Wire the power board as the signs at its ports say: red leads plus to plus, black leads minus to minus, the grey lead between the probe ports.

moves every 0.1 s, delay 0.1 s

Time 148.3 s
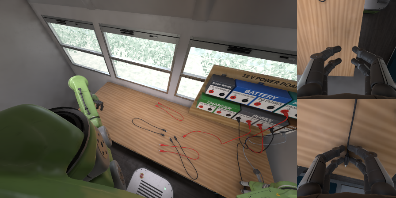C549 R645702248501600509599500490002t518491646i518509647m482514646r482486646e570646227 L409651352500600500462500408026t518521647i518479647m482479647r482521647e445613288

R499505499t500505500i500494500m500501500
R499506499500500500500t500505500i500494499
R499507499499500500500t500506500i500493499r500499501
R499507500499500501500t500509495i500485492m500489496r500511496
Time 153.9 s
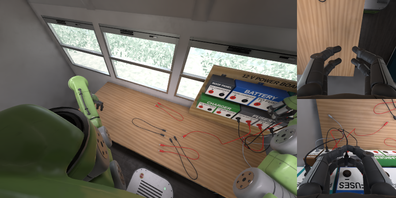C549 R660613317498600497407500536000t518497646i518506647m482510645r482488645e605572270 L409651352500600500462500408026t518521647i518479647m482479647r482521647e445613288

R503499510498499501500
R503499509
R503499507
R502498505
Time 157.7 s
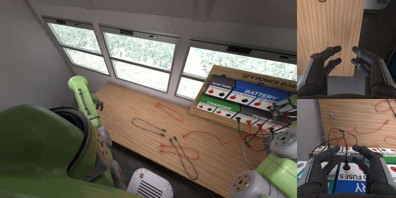C549 R657606310506600503407504536029t518478646i518523647m482521647r482479646e599575263 L409651351500600500462500408026t518521647i518479647m482479647r482521647e445613288

R493500483
R497501491
Ri500499500
hold
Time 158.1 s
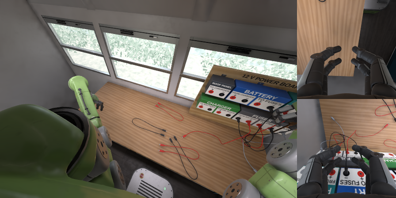C549 R655607306506600503407504536027t518479646i518522647m482521647r482479646e597575260 L409651352500600500462500408026t518521647i518479647m482479647r482521647e445613288

R499499498
hold
hold
hold
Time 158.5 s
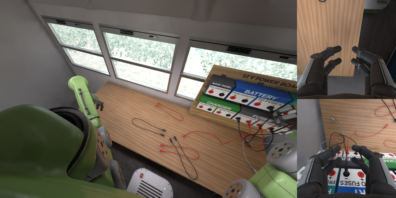C549 R655606305505600503407504536027t518479646i518521647m482521647r482479646e597575259 L409651352500600500462500408026t518521647i518479647m482479647r482521647e445613288

hold
B500497500
B500487500
B501473500
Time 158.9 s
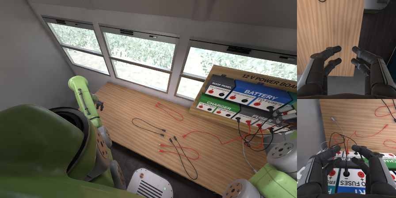C550 R656606305506600503407504536027t518479646i518521647m482521647r482479646e598575259 L410652351500600500462500408026t518521647i518479647m482479647r482521647e446613287

B501459501
B501449500
B500444500
B501444500
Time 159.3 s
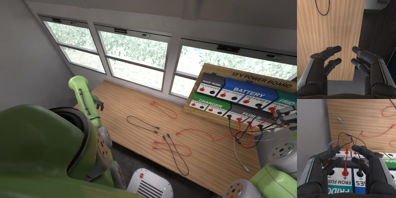C550 R656607305505600503407504536027t518479646i518521647m482521647r482479646e597575259 L410651351500600500462500408026t518521647i518479647m482479647r482521647e446613287

B501449501
B501459500
B500472500
B500487500
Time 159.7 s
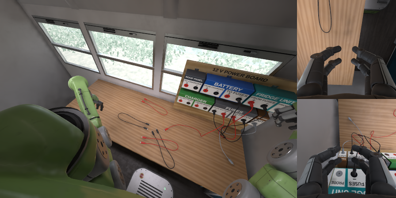C549 R654607306505600503407503536027t518479646i518521647m482521647r482479646e594575261 L408651352499600500462500408026t518521647i518479647m482479647r482521647e442613289

hold
hold
hold
hold
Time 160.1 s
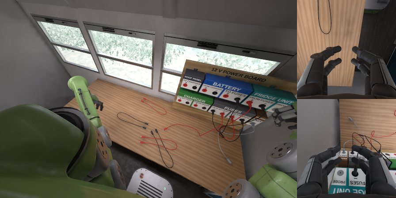C550 R656606305506600503407504536027t518479646i518521647m482521647r482479646e598575259 L410651351500600500462500408026t518521647i518479647m482479647r482521647e446613287

hold
hold
hold
hold
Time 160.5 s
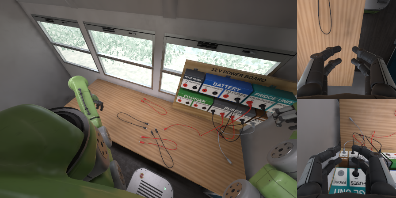C549 R655607305505600503407504536027t518479646i518521647m482521647r482479646e596575260 L409651352500600500462500408026t518521647i518479647m482479647r482521647e444613288

hold
hold
R496499491
R493501483500501500500
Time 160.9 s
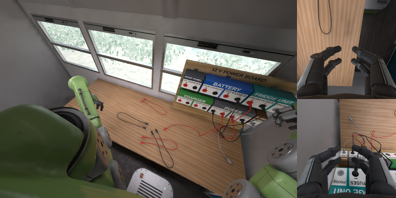C550 R655606304506600503407504536027t518479646i518521647m482521647r482479646e596575258 L409651351500600500462500408026t518521647i518479647m482479647r482521647e445613287

R489507474500505500500
R486515471501510501500
R486528475502520502500
R488538482502529503500
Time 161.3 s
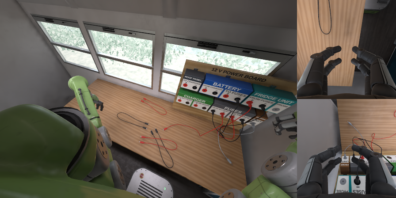C549 R650613295505600504413503550027t518479646i518521647m482521647r482479646e590583251 L409651352500600500462500408026t518521647i518479647m482479647r482521647e445613288

R491542490501533503500
R494541495501535503500
R495539497502536503500e495530496
R495537497502536504500
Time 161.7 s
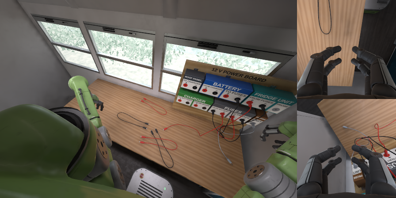C549 R646631292503600504453498588027t518479646i518521647m482521647r482479646e587598248 L409651352500600500462500408026t518521647i518479647m482479647r482521647e445612288

R496534498502535503500e496523496
R496533498502536503500
R496533498502536503500e493518496
R496533498501536503500
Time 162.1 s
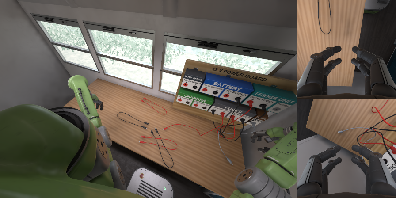C549 R645646291501600505503495600027t518479646i518521647m482521647r482479646e585607247 L409651352500600500462500408026t518521647i518479647m482479647r482521647e445613288

R496533498501536504500
R495535498501536504500
R496535498501536503500
R495536497500535503500
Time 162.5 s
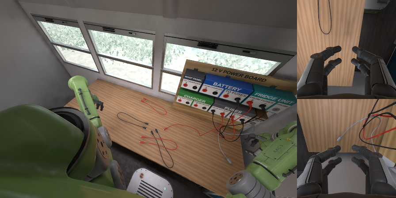C549 R643659291499600506547495588027t518479646i518521647m482521647r482479646e583618245 L409651352500600500462500408026t518521647i518479647m482479647r482521647e445613288

R494538496501535504500
R493541495501535504500
R491543493500532503500
R490541491500527503500
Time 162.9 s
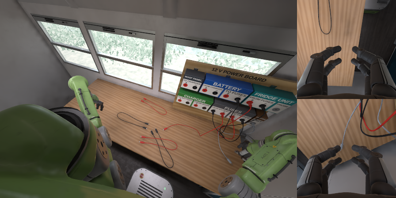C549 R641676289497600507583499556027t518479646i518521647m482521647r482479646e580630243 L409651352500600500462500408026t518521647i518479647m482479647r482521647e445613288

R491535491500517502500
R492528492
R494519493500502499500
R496512495
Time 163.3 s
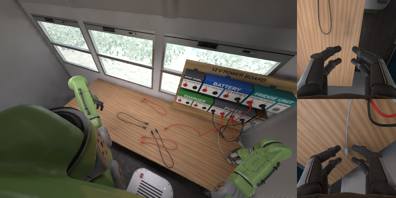C549 R637688286496600508590500543027t518479646i518521647m482521647r482479646e576635239 L409651352500600500462500408026t518521647i518479647m482479647r482521647e445613288

R499505497
R499502498
hold
hold
hold
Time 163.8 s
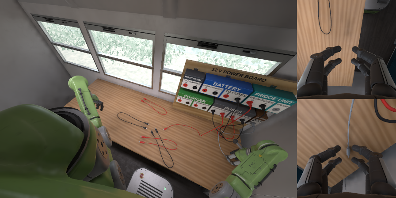C549 R637690286497600508591500542027t518479646i518521647m482521647r482479646e575636239 L409651352500600500462500408026t518521647i518479647m482479647r482521647e445613288

hold
hold
R500500499
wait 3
R501506500
R502513502500501500500
R503517503
R503516504
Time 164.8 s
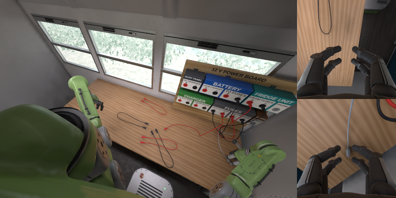C549 R638694286497600507591500542027t518479646i518521647m482521647r482479646e576637240 L409651352500600500462500408026t518521647i518479647m482479647r482521647e445613288

R501517502
R500516500501501500500
R499513499
R500508499t500502501i500497500m500497500r500502501
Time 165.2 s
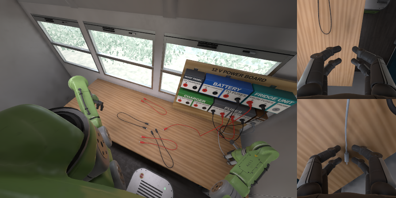C549 R638701287496600508591500541027t518479646i518521647m482521647r482479646e576638240 L409651352500600500462500408026t518521647i518479647m482479647r482521647e445613288

R500504499t500504501i500494500m500495500r500504501
R500502499t500504500m500495500r500505500
R500501499t500506500i500494500m500495500r500506500
R500501499t500506500i500494500m500495500r500506500
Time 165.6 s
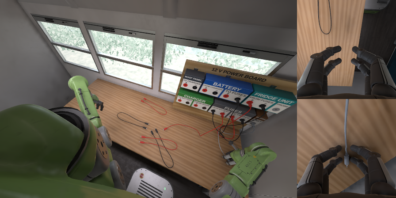C549 R638703287497600508591500541017t518482647i518516647m482516647r482482647e576638240 L409651352500600500462500408026t518521647i518479647m482479647r482521647e445613288

R500502499t500505500i500494500m500495500r500506500
Rt500506500i500494500m500495500r500506500
R500503499t500505500i500494500m500499500r500501500
Rt500505500i500494500
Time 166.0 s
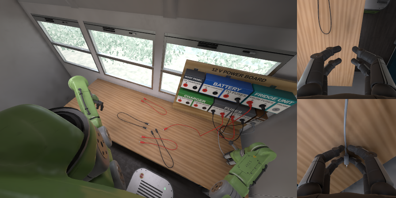C549 R639702287497600508591500541003t518490647i518509647m482513647r482486647e577638240 L409651352500600500462500408026t518521647i518479647m482479647r482521647e445613288

R500504499t500506499i500494499m500500499r500501499
R500505499t500506499i500493499
R500506499500499500500t500507499r500501500
R499507499499499500500t500510495i500484492m500487495r500513495
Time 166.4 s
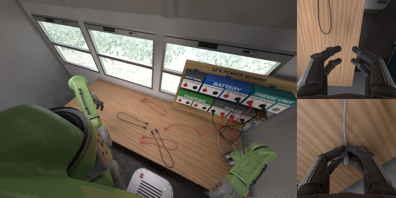C549 R639703287497600508591500541000t518493648i518507648m482513646r482485646e577638240 L409651352500600500462500408026t518521647i518479647m482479647r482521647e446613288

R499508499498500500500t500526483i500462473m500465479r500536480
R499508499498500500500t500538470i500448450m500450459r500550460
R499507498499500500500t500539466i500447444m500448453r500552454
Rt501538468i500448445m500449454r500551455
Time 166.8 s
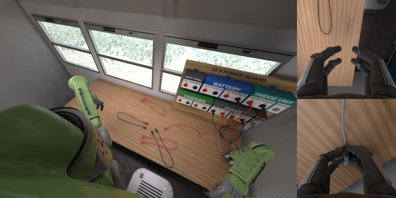C549 R639703288498600505591500541000t518497646i518505647m482510645r482488645e577638241 L409651352500600500462500408026t518521647i518479647m482479647r482521647e446613288

hold
Ri500448446
hold
R499505498t500537469
R499499498
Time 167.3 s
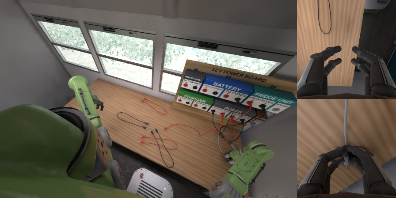C549 R639703288498600505591499541000t518497645i518505647m482510645r482488645e577638241 L409651352500600500462500408026t518521647i518479647m482479647r482521647e446613288

R499489498500499501500
R500474498500496500500i500447445
R501461498500491499500
R501450498500482499500
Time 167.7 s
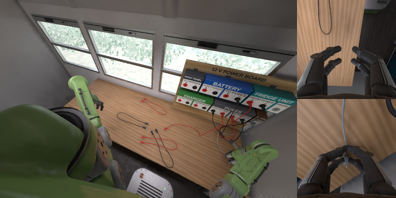C549 R638692287498600505587499549000t518497645i518505647m482510645r482488645e576636240 L409651352500600500462500408026t518521647i518479647m482479647r482521647e445613288

R501443499500473499500
R502443499499467499500
R502447499499465499500
R503450499499464499500
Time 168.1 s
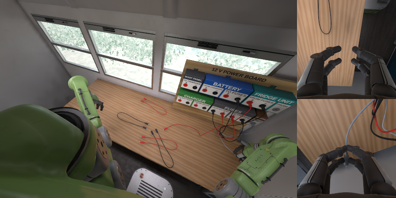C549 R639669287499600504556497583000t518497645i518505647m482510645r482488645e579628242 L409651352500600500462500408026t518521647i518479647m482479647r482521647e445613288

R504452499499464498500
R505454499499464499500
R506455499500464499500
R507457498500465499500
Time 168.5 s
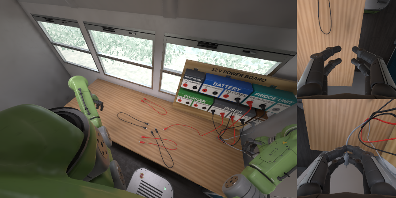C549 R642652287499600503514497599000t518497645i518505647m482510645r482488645e582615244 L409651352500600500462500408026t518521647i518479647m482479647r482521647e445613288

R508458498499465499500
R510458498499464499500
R511457499499464499500
R511456499499464499500
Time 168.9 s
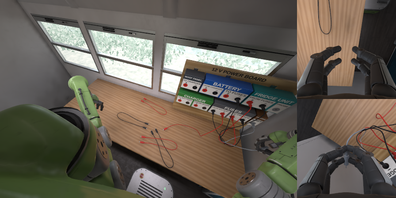C549 R646633286499600502458498591000t518497645i518505647m482510645r482488645e585598245 L409651352500600500462500408026t518521647i518479647m482479647r482521647e445613288

R512456500499465499500
R515456503499466499500e517464509
R517459510500468499500
R519467521500470499500
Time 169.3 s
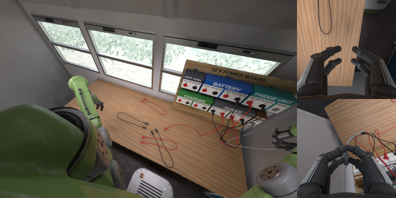C549 R652618288500600501424499565000t518497645i518505647m482510645r482488645e591583249 L409652352500600500462500408026t518521647i518479647m482479647r482521647e445613288

R520478530499474500500
R520488536499480500500
R518496537500486499500
R514501532501492499500
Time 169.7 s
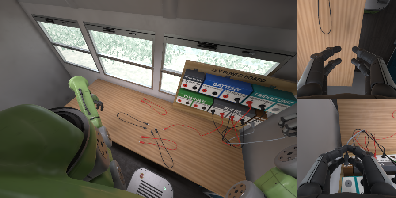C550 R660612304499600499408500538000t518497645i518505647m482510645r482488645e601573259 L409652352500600500462500408026t518521647i518479647m482479647r482521647e445613287

R510502525e514505519
R506502516
R503502509
R501500504
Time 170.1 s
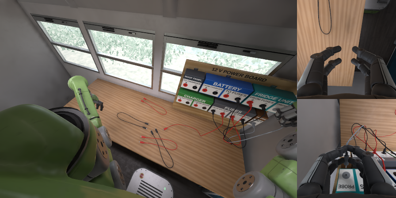C550 R663612310499600499407500537000t518497645i518505647m482510645r482488645e605573265 L409651351500600500462500408026t518521647i518479647m482479647r482521647e445613287

R500500501
R500500500
R500500500
hold
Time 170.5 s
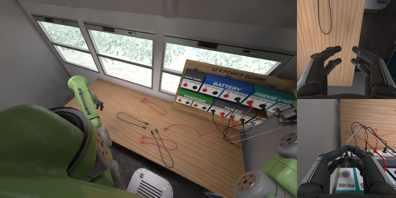C549 R664612311500600500407500537000t518497645i518505647m482510645r482488645e606573266 L409651351500600500462500408026t518521647i518479647m482479647r482521647e445613288

hold
hold
hold
R503501506497498501500
R506502512495497502500
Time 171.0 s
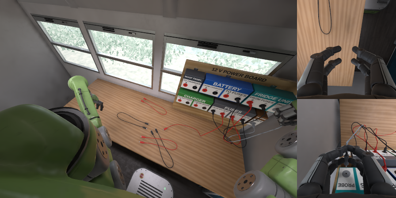C549 R664612311500600499407500537000t518497645i518505647m482510645r482488645e607572267 L409651351500600500462500408026t518521647i518479647m482479647r482521647e445613288

R506501514496498501500
R505500511
R503499508
R501498505
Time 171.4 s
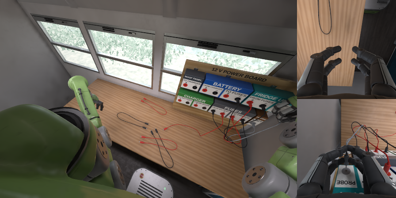C550 R666613316498600494406500535000t518497645i518505647m482510645r482488645e610568272 L409651351500600500462500408026t518521647i518479647m482479647r482521647e445613287

R500498503500500500500
R501499503
R503499506502500499500
R503500508505500498500
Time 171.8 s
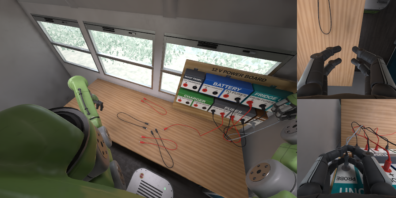C549 R668613319498600495406500535000t518497645i518505647m482510645r482488645e611568274 L409651351500600500462500408026t518521647i518479647m482479647r482521647e445613288

R503500508506500497500
R503499507507500497500
R503499507507500497500
R503499507506500497500
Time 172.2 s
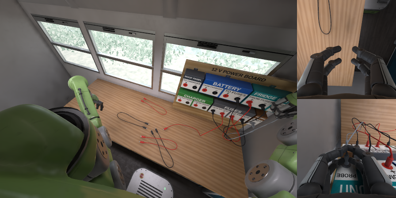C549 R669613322501600502406500535000t518498645i518506648m482511645r482489645e612573274 L409651352500600500462500408026t518521647i518479647m482479647r482521647e445613289

R502499506
R502499506
R502499505
R501498504499500500500
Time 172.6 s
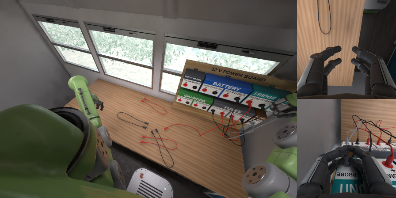C549 R669613323503600505406501535000t518498645i518506648m482511645r482489645e612575274 L409651352500600500462500408026t518521647i518479647m482479647r482521647e446613289

hold
R501499504499500501500
hold
hold
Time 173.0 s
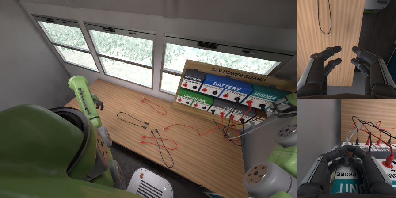C549 R669613322502600503406500535000t518498645i518506648m482511645r482489645e612573274 L409651352500600500462500408026t518521647i518479647m482479647r482521647e445613289

hold
R500499502
R499499501
R499499500
R498499499
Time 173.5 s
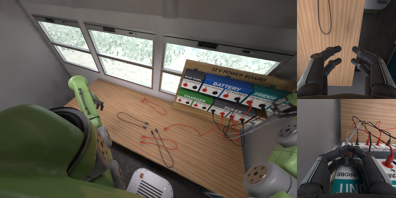C549 R669613322502600503406501535000t518498645i518506648m482511645r482489645e611573273 L409651352500600500462500408026t518521647i518479647m482479647r482521647e445613288

hold
R498499498
hold
hold
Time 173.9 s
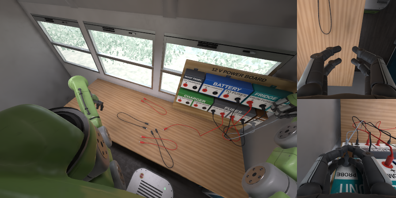C550 R668613321502600503406501535000t518498645i518506648m482511645r482489645e610574272 L409651351500600500462500408026t518521647i518479647m482479647r482521647e445613288

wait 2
Rt500532475i500450452m500452460r500547462
R498498498t500515489i500470477m500470482r500529483
Rt500491500i500502496m500498498r500502499
R498497498t500482502i500515499m500510501r500491501
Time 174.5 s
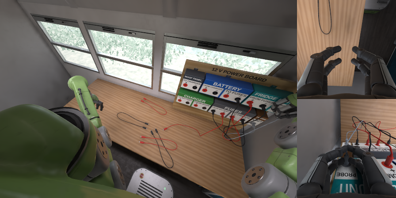C550 R668613321502600503406501535000t518493644i518506645m482512646r482487646e610574272 L409651351500600500462500408026t518521647i518479647m482479647r482521647e445613287

R497492494t500482503i500516501m500512501r500490501
R494488487500499500500t500489502m500511501r500490501
R489486476500497499500t500497501i500505501m500504501r500496501
R484487467500494500500r500500501
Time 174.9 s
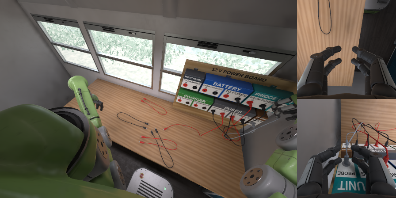C550 R666609316502600504406501533026t518478647i518521647m482523647r482477647e608573268 L409651351500600500462500408026t518521647i518479647m482479647r482521647e445613287

R480492460500490500500t500501500m500498500r500501500
R476499459499487500500r500501500
R469508468498486500500
R464514481498484500500
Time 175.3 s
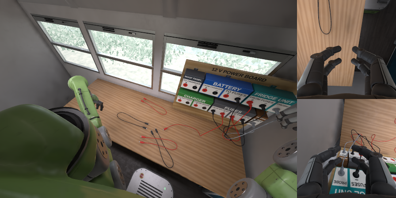C549 R656608302503600504402502518026t518479647i518521647m482521647r482478647e597576257 L409651352500600500462500408026t518521647i518479647m482479647r482521647e445613288

R457522497499480500500
R452528509499477499500
R449531516498474499500
R448531518498472499500
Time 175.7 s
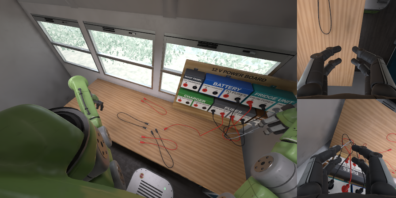C549 R635620305504600504402505481026t518479647i518521647m482521647r482479647e583586253 L409651352500600500462500408026t518521647i518479647m482479647r482521647e445613288

R449531519498471499500
R450532518499470499500
R451531518499469499500
R450531518499468499500
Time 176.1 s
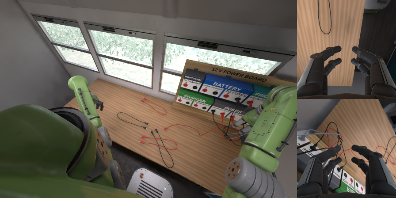C549 R617632312505600504416506446026t518479647i518521647m482521647r482479647e572598252 L409651352500600500462500408026t518521647i518479647m482479647r482521647e445613288

R450530519498467499500
R450531519498467499500
R451531518499468499500
R451530518499469499500
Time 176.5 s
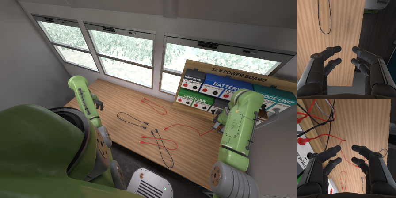C549 R596645320506600503451506413026t518479647i518521647m482521647r482479647e563606251 L409651352500600500462500408026t518521647i518479647m482479647r482521647e445613288

R451530518499469499500
R451530518499470498500
R451530518499471498500
R451530519499472499500
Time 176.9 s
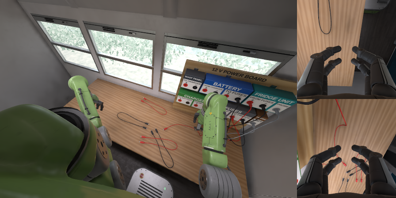C549 R576658328508600503492504400026t518479647i518521647m482521647r482479647e556612252 L409651352500600500462500408026t518521647i518479647m482479647r482521647e445613288

R451530519499474499500
R451531518499476499500
R454533517499478499500
R457534516499480500500
